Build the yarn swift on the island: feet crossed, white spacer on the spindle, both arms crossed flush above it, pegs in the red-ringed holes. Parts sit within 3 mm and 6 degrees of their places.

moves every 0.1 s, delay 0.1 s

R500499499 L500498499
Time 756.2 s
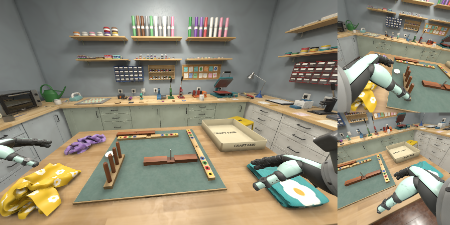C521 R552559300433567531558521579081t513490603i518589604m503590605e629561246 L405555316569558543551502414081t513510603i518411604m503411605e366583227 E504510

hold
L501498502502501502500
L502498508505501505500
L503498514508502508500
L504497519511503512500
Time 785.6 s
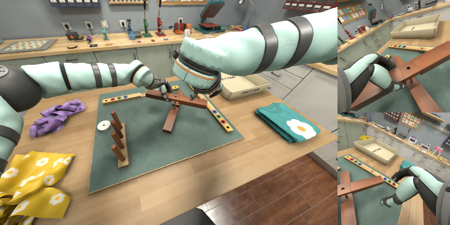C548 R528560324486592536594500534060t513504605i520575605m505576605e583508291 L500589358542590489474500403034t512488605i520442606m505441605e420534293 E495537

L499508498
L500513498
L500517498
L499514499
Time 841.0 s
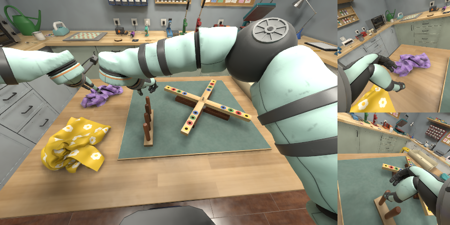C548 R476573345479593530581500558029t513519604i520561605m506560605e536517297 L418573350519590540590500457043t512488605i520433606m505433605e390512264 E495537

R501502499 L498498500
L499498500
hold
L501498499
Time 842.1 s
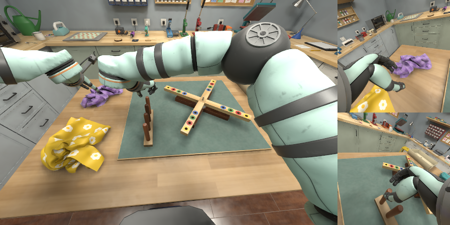C548 R475575345479593530582500558029t513519604i520561605m506560605e535518297 L417573351519590540590500457043t512488605i520433606m505433605e389512264 E495537

hold
hold
R503507498500500501500
R505516498
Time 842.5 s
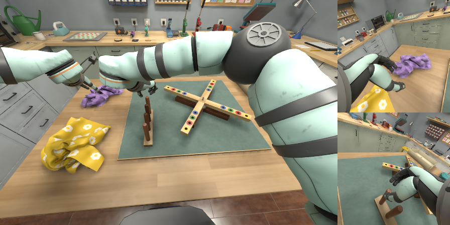C548 R476575345479593530582500558029t513519604i520561605m506560605e535518297 L417573351519590540590500457043t512488605i520433606m505433605e389512264 E495537

R504520499
R502519499t500503500i500497500m500498500
R501513498t500505500i500495500m500496500
R501506498
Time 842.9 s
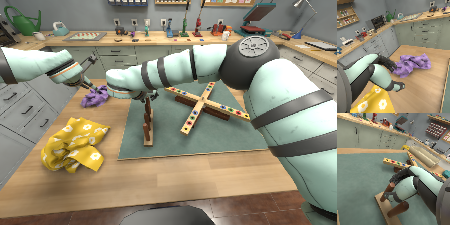C548 R477584345478593530582500558027t513520604i520559605m506559605e536522299 L417573351519590540590500457043t512488605i520433606m505433605e389512264 E495537

R501502499t500504500i500495500m500496500
Rt500504500i500495500m500496500
Ri500495500m500496500
Rt500503500i500495500m500496500
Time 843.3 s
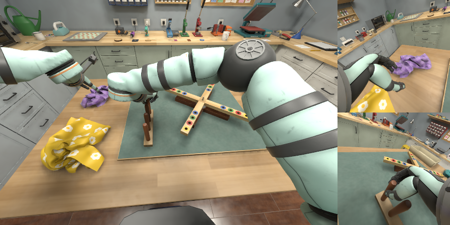C548 R476586345478593530582500558016t513525604i520553605m506554605e535524300 L417573351519590540590500457043t512488605i520433606m505433605e389512264 E495537

Rt500499500i500499500m500496500
Rt499500500i500499500m500500501
Rt500502499i500499499m500501500
hold
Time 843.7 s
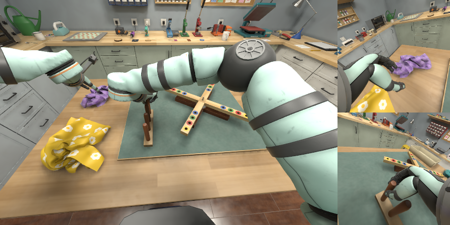C548 R476586345478593530582500558015t513524605i520551606m506552606e535523300 L417573351519590540590500457043t512488605i520433606m505433605e389512264 E495537

hold
Rt500501500
hold
hold
hold
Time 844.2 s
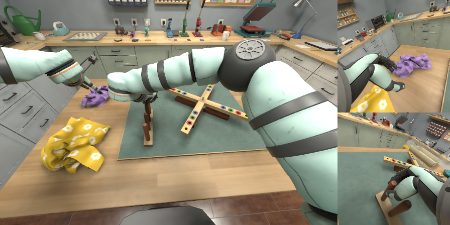C548 R476586345478593530582500558015t513525604i520551605m506553605e535523300 L417573351519590540590500457043t512488605i520433606m505433605e389512264 E495537

hold
Ri500499500
hold
hold
R502490499t501502500
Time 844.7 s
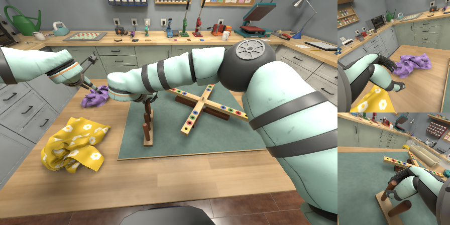C548 R476586345478593530582500558015t513525604i520551605m506553605e535523300 L417573351519590540590500457043t512488605i520433606m505433605e389512264 E495537

R502481499
R501472498
R503467499e504487496
R511466504
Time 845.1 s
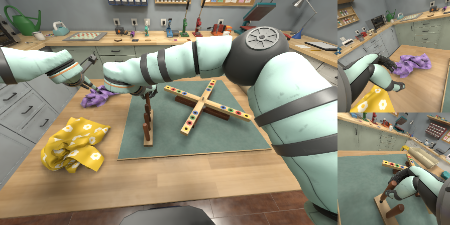C548 R477577345478593530582500558015t513525605i520551605m506553605e536519298 L417573350519590540590500457043t512488605i520433606m505433605e389512264 E495537

R521469511
R531480517
R538492521
R541497522
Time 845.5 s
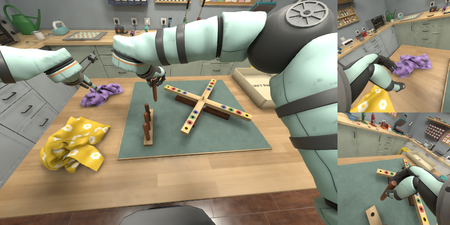C548 R487566351478593530582500558015t513525605i520551605m506553605e544512297 L417572350519590540590500457043t512488605i520433606m505433605e389512263 E495537

R541498522
R540499522
R540498522
R541498522
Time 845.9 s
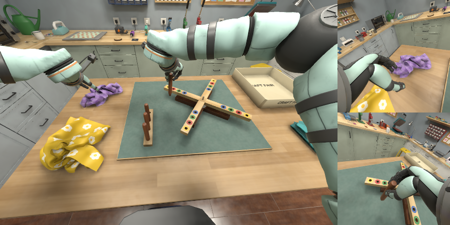C548 R504566361478593530581501558015t513525605i520551605m506553605e558513299 L417572350519590540590500457043t512488605i520433606m505433605e389512263 E495537

R541498522
R541498522500500500500
R541498522
R540498522e521512500
